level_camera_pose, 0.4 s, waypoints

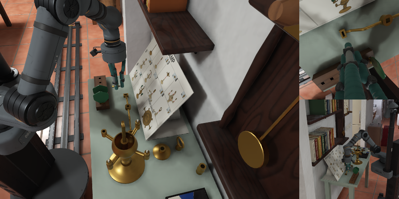R -112 648 659, 6 98 -17, 55 -17 -82, 19. Base. Camera 726, 4 75 66, 100 -5 0
R472662415506598483555483418019 B500500500

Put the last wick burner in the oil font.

R477652397518587454525451416015
